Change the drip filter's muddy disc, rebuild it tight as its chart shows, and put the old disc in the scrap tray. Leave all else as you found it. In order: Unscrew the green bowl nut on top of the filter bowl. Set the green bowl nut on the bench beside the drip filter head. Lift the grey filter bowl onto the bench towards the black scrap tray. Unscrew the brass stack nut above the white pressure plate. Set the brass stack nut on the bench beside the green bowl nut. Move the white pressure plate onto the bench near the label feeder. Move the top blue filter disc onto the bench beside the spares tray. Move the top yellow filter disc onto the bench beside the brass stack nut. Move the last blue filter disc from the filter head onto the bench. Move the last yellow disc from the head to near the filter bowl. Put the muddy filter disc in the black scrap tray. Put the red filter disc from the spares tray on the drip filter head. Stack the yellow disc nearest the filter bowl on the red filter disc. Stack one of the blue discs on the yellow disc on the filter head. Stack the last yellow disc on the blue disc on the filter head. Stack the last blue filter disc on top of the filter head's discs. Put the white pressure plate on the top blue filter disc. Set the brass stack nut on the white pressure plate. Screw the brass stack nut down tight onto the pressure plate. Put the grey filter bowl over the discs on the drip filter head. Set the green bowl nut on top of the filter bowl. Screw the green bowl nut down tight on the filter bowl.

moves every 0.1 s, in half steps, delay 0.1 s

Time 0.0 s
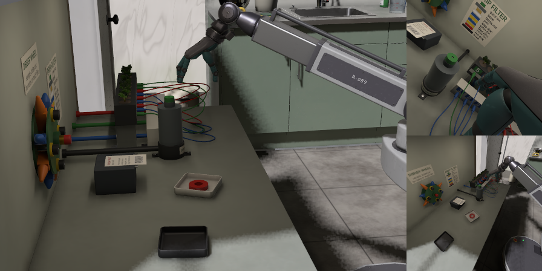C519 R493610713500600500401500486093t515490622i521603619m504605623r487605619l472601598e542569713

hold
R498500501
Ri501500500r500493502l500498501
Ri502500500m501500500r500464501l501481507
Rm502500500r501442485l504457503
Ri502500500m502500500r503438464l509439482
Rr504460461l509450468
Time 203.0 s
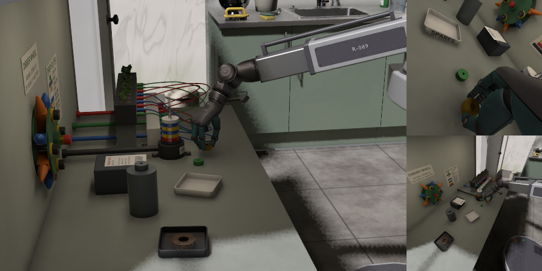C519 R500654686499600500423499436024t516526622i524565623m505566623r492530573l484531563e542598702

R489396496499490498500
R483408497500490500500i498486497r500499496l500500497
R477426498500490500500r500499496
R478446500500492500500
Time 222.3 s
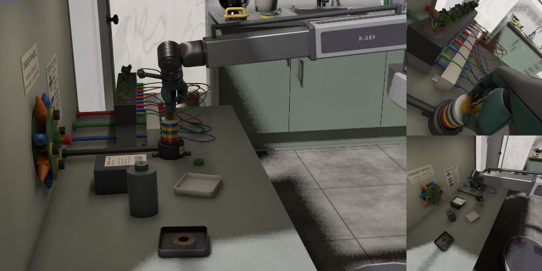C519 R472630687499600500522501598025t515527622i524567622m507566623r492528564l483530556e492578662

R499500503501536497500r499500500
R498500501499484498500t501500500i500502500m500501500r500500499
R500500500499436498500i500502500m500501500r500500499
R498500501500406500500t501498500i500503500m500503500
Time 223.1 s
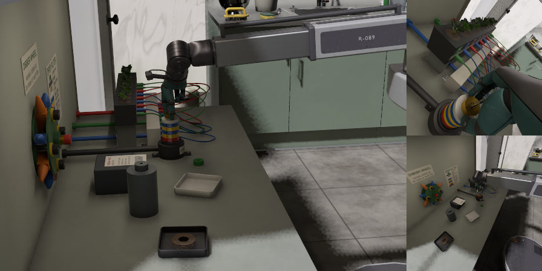C519 R472630687501600500467501594038t515521622i524574623m507574623r492528568l483530558e508578664

R500500500499392503500t500501500i500499500m500499500r500501504
R500500500499392503500r500501503l500501503
R499500503498392501500r500501503l500501502
R499500503498392501500l500501502
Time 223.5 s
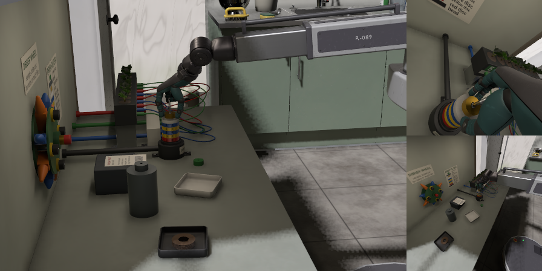C519 R472630686501600501405501532039t515521622i524574623m507574623r492530575l482531567e524577682

R498498501496392502500l500501503
R498500501496392502500
R498500501498392501500
R498500501498392501500
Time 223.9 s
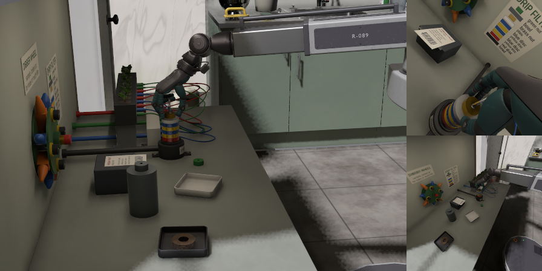C519 R472630687501600501407501463038t515521622i524574623m507574623r492531578l482532570e521577696

R498500501497392499500
R498500501496390497500t500502500i500495500m499498500
R498500501496394497500t500505500i500492500m499494500
R498498501497404499500t500509500i500492500m500491500
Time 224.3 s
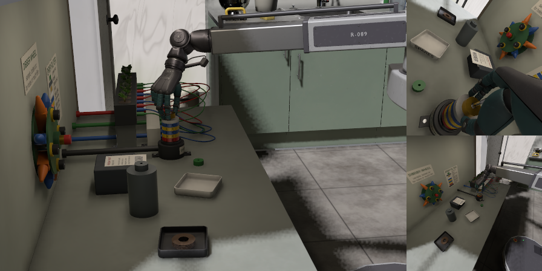C519 R472630687500600501472501404036t515522622i524572623m506573623r492531578l482532570e498578709

R497498499497442499500t500510500i500492500m500494500
R499498498499478498500t500499500i500497500
R500500500t499509497i499492499m500495498r500500499l501500500
Rt501520492i498488497m500490496r500499496l501499497
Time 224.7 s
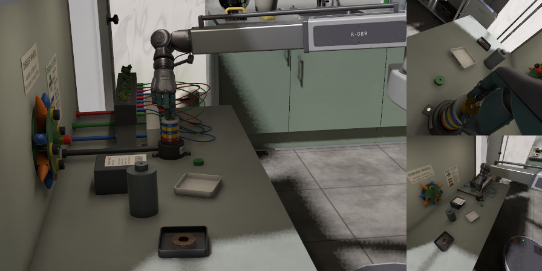C519 R472630687499600500507500400027t516525623i524566623m506568624r492531578l482532570e491578709

R498500501499504498500t502529488i497485496m499487494l502499496
R498500501499522498500t502527489r500499496
R498498501500546500500t502528489i497484496m499486495r500499496l502500496
R498498501500574500500r500499496l501499496
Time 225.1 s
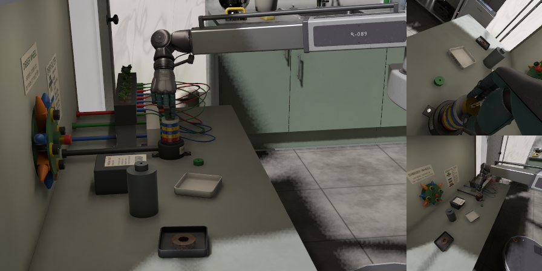C519 R472630687500600500496500400024t516527622i524565623m505567623r492530574l483531566e495578710

R498500501500596500500r500499496
R498500501501604502500r500499496l501499496
R498500501503608501500t501527489r500499496
R496500502502608499500
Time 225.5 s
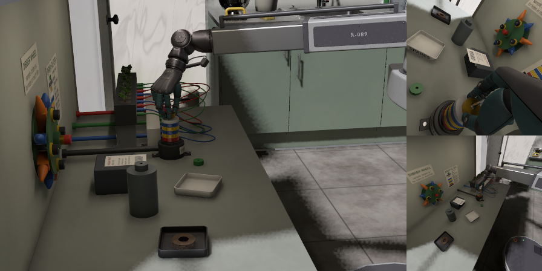C519 R472630686500600500439500420023t516527622i524565623m506566623r492529571l483530562e510578706

R497500504500608500500i498484496r500499496l500501498
R499500503501608502500
R499500503503606501500
R499500503502606499500r500500497l500501499
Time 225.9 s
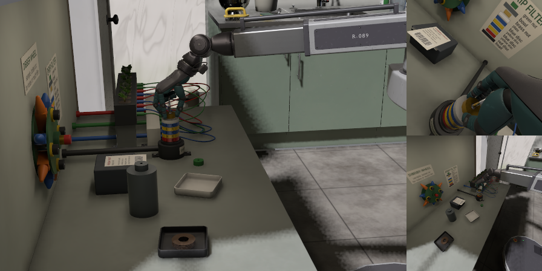C519 R472630686501600499401501489023t516527622i524565623m506566623r492528567l483530558e523578691

R502500504502608499500
R502500504502608499500
R502500504502610499500
R502500504502610499500m500486494r500501498
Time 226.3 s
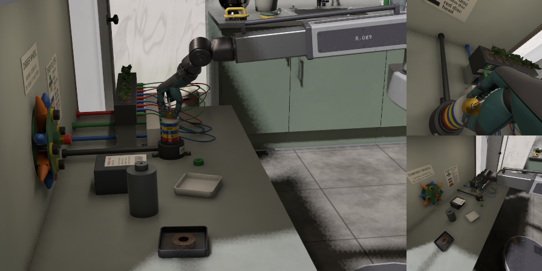C519 R471630687500600499423500564023t515527622i525565623m506567623r492528565l483531557e520578673

R502500504501610497500
R502500504501608497500
R503500501501606497500t501521493i498489497m499490496
R503500501499598498500t500507498i499496499m500497499r499500500
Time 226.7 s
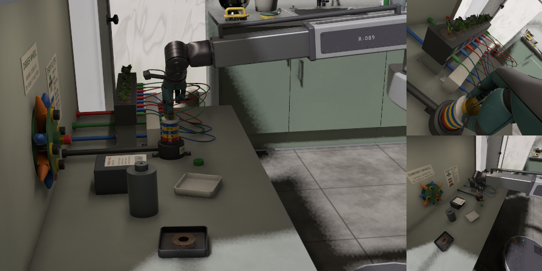C519 R471630687499600500493500600023t515526622i525564623m506566623r492529564l483531557e502578662

R503500501499584498500t500499500i500501500m500501500r500500501
R503500501499536498500
R500500500499482498500i500501500m500501500
R500500500499436498500t501500500i500501500m500501500r500500499
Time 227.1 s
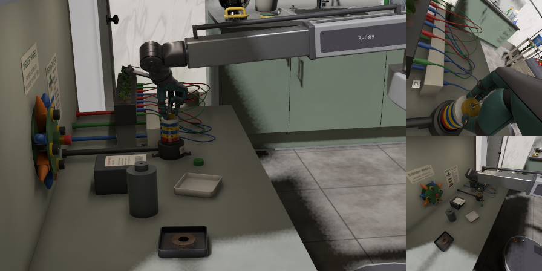C519 R472630687500600500546500589027t515524622i525566623m506568623r492529565l483531557e487578663

R500502500500406500500t500498500i500503500m500503500
R500500500500392500500t499495500i499508500m500507500r500500503l500499504
R500500500501390502500t498494499i499510499m500509500r500499505l500500504
R498500501499390503500t499496500i499507500r499502509l500500509
